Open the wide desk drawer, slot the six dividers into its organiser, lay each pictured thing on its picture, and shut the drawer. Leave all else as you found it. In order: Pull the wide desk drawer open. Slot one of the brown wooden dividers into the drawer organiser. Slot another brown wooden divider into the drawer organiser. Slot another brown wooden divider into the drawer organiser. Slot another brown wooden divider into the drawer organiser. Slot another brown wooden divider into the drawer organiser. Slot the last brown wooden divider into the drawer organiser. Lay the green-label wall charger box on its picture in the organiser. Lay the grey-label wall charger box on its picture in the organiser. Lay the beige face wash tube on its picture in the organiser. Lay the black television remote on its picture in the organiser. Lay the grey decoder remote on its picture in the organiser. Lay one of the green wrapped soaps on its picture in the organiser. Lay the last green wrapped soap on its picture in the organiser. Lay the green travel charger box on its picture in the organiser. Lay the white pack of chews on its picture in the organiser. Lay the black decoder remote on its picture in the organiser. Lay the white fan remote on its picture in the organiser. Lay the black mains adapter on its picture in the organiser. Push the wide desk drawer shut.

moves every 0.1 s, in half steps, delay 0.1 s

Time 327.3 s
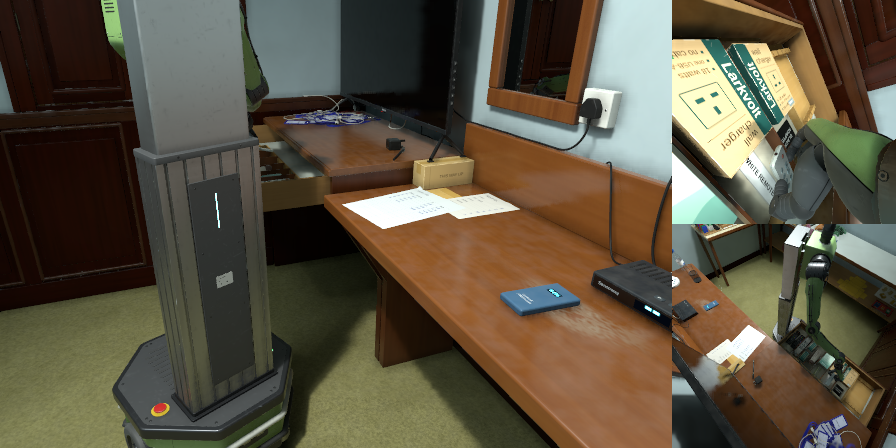C524 R421621722548588506461515591017t517524607i518568608m506545564r490542557e437550634

R500528500
R500526500499500502500
R501524498499500502500
R501520498499500502500
R502516501
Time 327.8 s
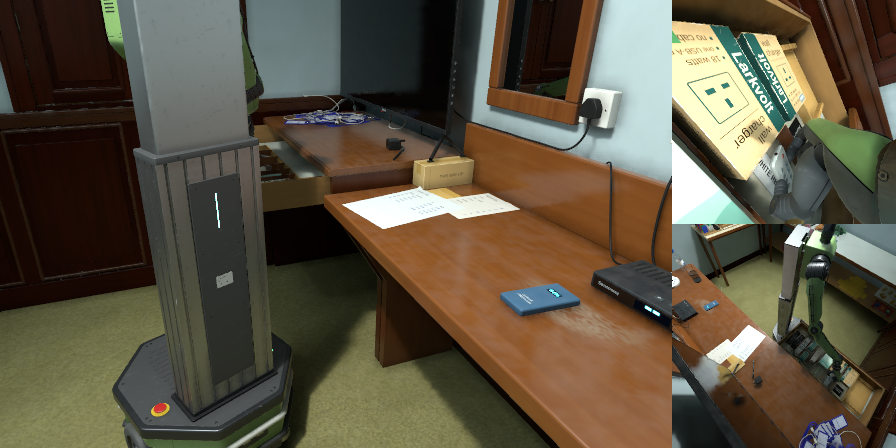C524 R421628722546589505461515591017t517524607i518567608m506545564r490542557e432549636

R502510501
hold
Rt500504499i501493497
Rt500503499i501494498
Ri501495498
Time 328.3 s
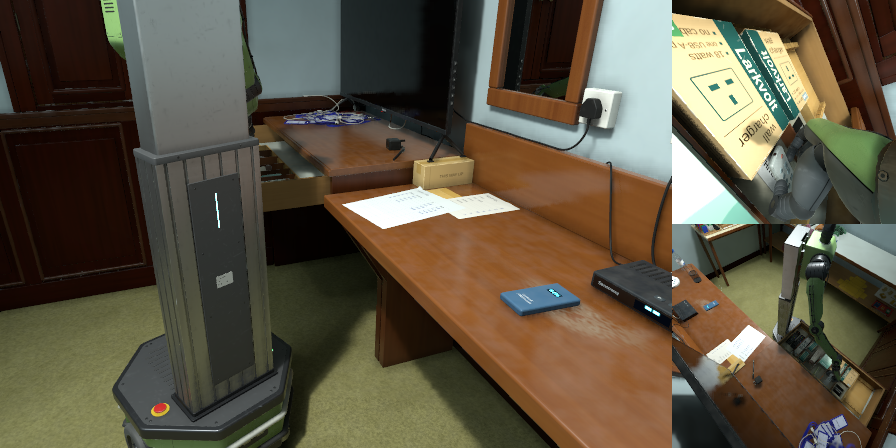C524 R421630722545589505460515591017t517524607i518567608m506545564r490542557e431549636

Rt499501499i500499499
Rt500499500i500501500
Rt500498500i500502500
Rt500496500i500504500
Rt499495500i499505500
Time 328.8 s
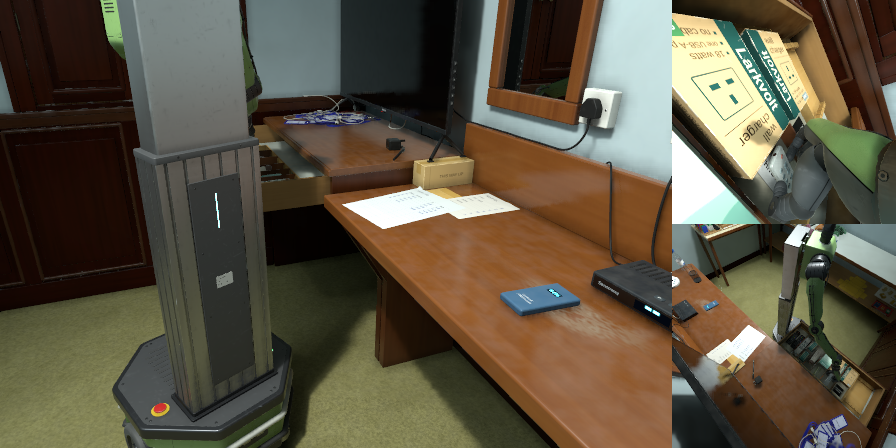C524 R421630722545589505460515591019t517522608i518568608m506545564r490542557e431549636

Rt499498499i499507500m500499504r500499504
Ri499507500m500499507r500498506
Ri499507500m500499507r500498506
Ri499507501m500500505r500499505
R497498505i499507501m500500503
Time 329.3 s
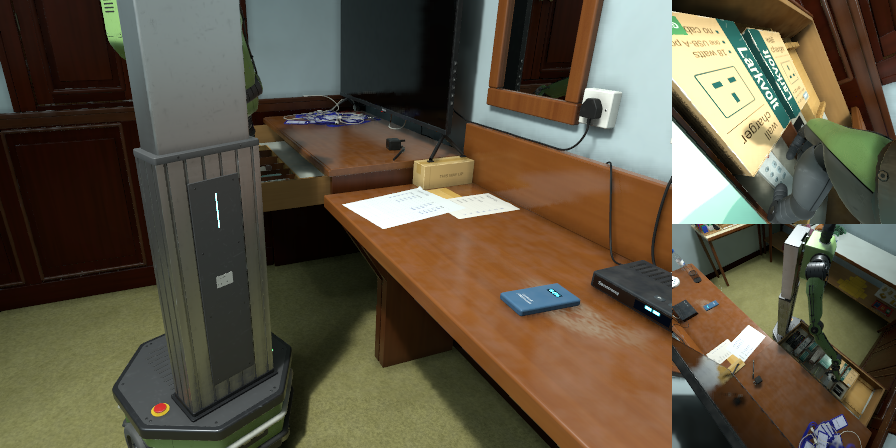C524 R422630721545589505460515591023t516519607i517572607m506543571r490540563e431549636

R497482505m500500502r500500502
R497462505500502496500i499507500
R500442504501502494500
R500432500504502493500i500498500
R498432499504500493500i500495500
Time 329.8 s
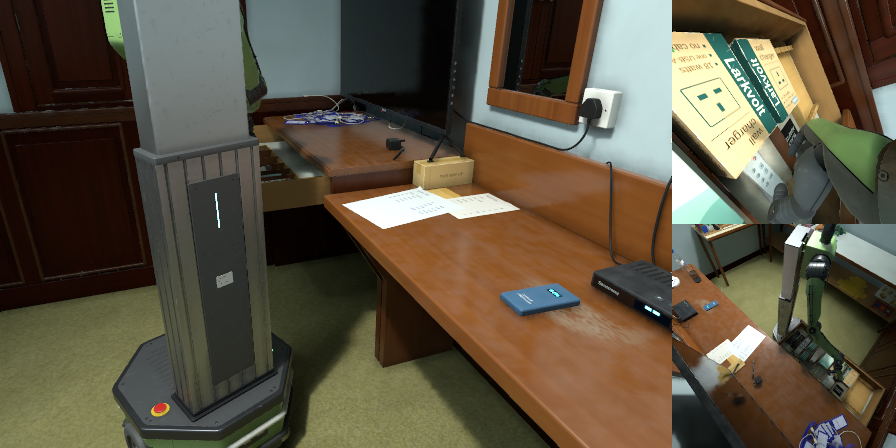C524 R421619722548587507462514591027t516519606i516579608m506543574r490540566e437550634

R498444499501500494500
R498468499i500498500
Ri500499500
R500500500500500500500
hold
hold
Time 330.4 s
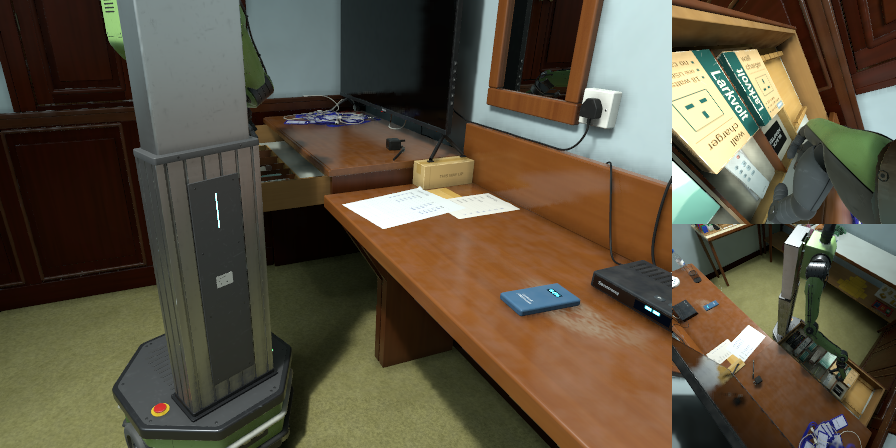C524 R421612722551586507462514591024t516519606i516574608m506543574r490540566e440549633

R500500500t501499504i500503506m500500505
Rt503491512i501513514m499504522
Rt501480516i503524515m498525542
Rt499473511i504523509m500549542
Rt498478504i506516502m501549526
Ri505506500m502535507
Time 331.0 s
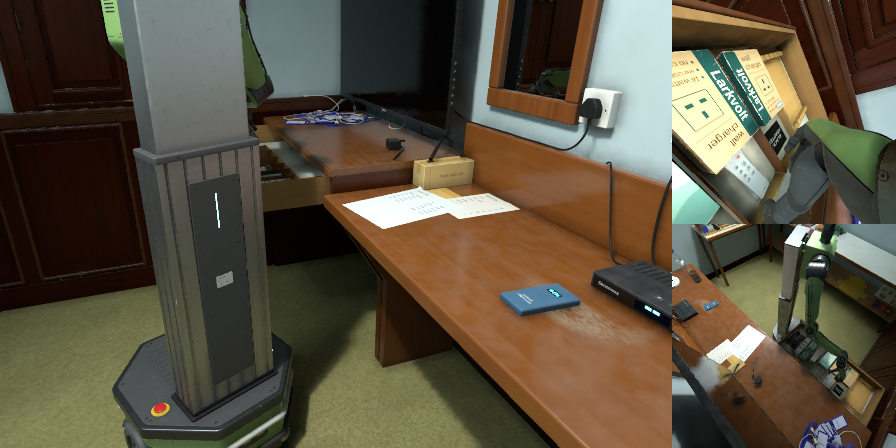C524 R421612722551586507462514591068t517500623i519599624m504567617r490540566e440549633

Rt499496500i503503500m501520501
Rt499499500
hold
R499496502t499504501i500492501m500495500
R496476511503498499500t500512501i500485501m500488500
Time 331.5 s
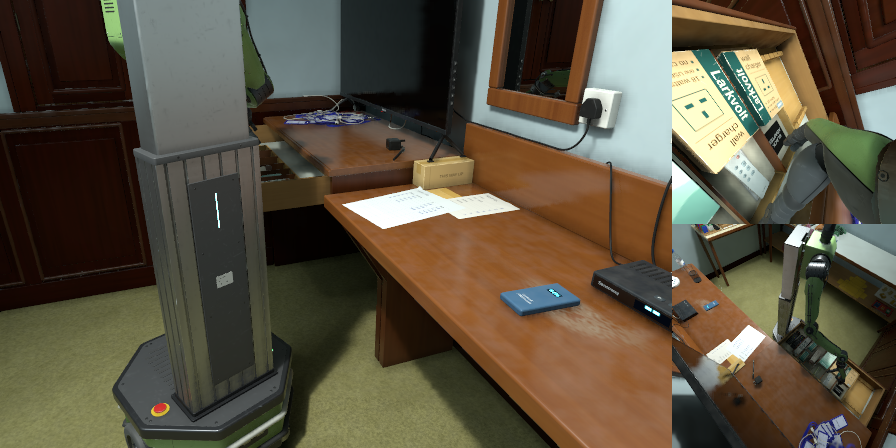C524 R421612722551586507462514591096t515488623i524606624m506606625r490540566e440549633

R491454527506494497500t500510501i500486501m500488500
R485434554511488497500t500512500i500489500m500488500
R480426574515484497500t500512500i500496500m500488500
R478418582518482497500t500505500i500496500m500495500
R481420577516484496500t500505500i500496500m500496500
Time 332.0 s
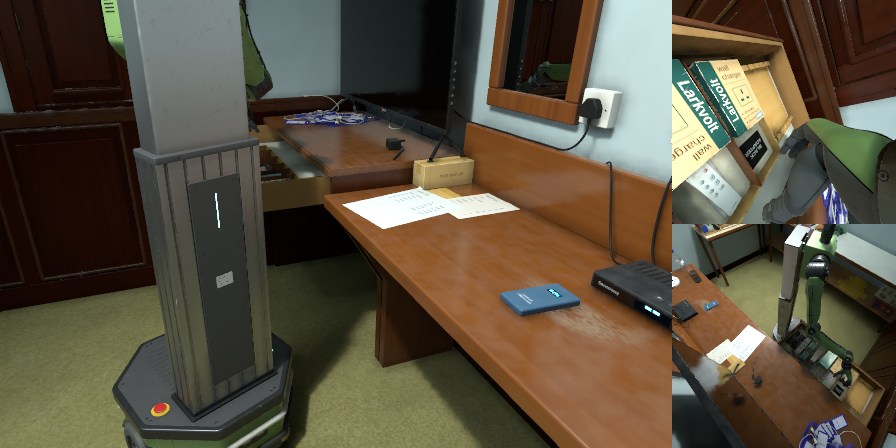C524 R418600732551584518456508589068t515505624i523587626m506588625r490540566e439546638

R486432559514488496500i500498500
R492450542511492497500t500509500i500497500m500496499r500500498
R497474521t500502500i500499500m500499500r500500501
R500490507503498499500t500499500r500500501
R500498500
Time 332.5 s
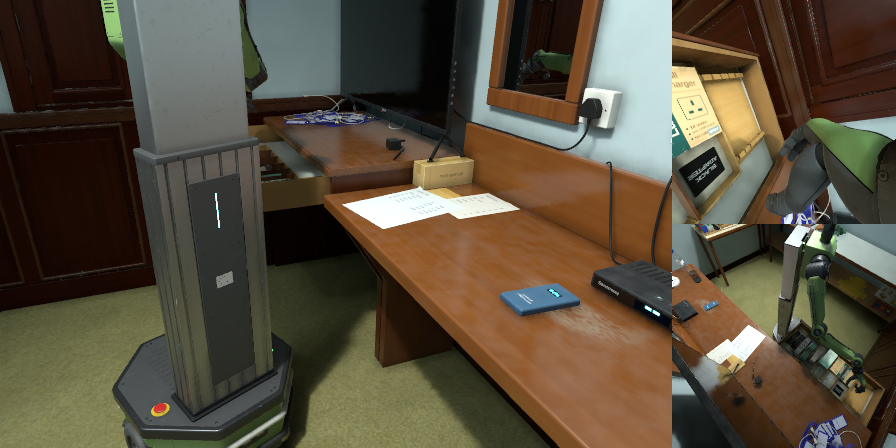C524 R415585747551580531447500585056t515513625i523583626m506583625r490540565e435540645

hold
hold
B493500502
B482500506
B469500512
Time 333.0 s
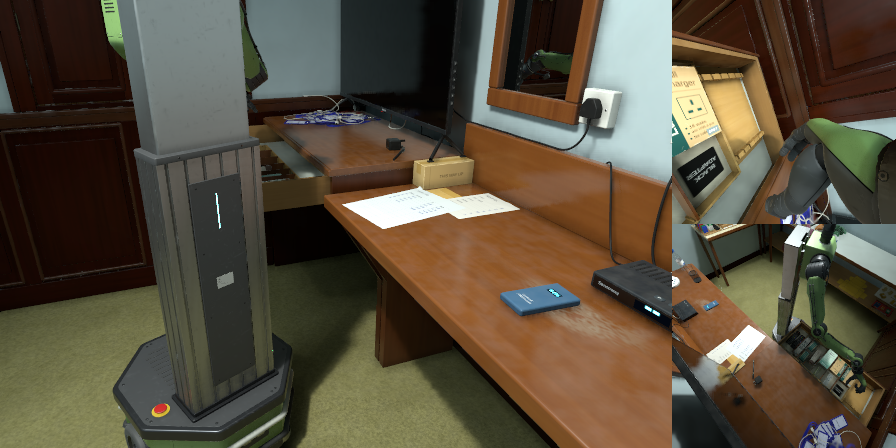C524 R415585745551580532447501585059t515510624i523583626m506584625r490540566e436540643

B457499517
B447499521
R499498497 B440499522
B435499523
B433498525
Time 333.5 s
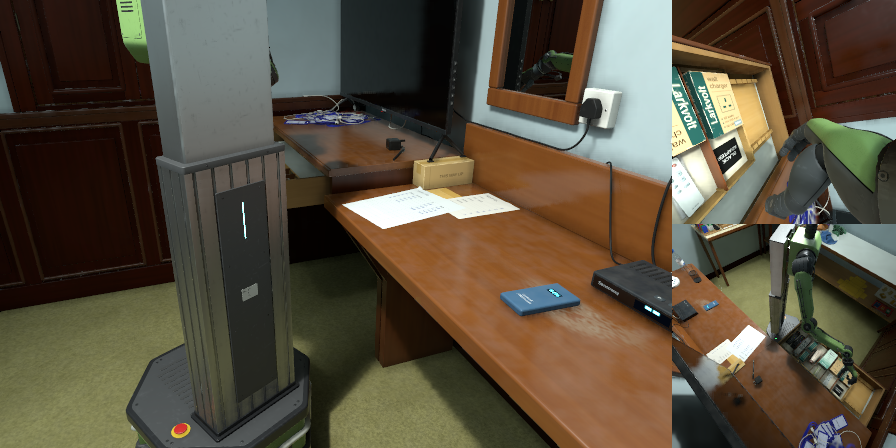C524 R420584728549580535442500581059t515510624i523583626m506584625r490540566e445540630

B434498525
B438499522
B444499519
B453499517
R499502502 B464499514
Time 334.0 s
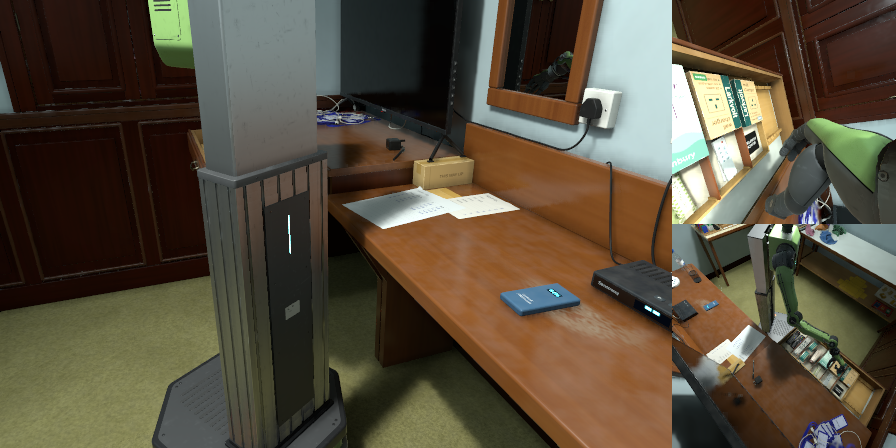C524 R428584704545580540434500575059t515510624i523583626m506584625r490540566e464540608

B476500508
B489500503
B496500494
B496500481
R500502500 B492500465
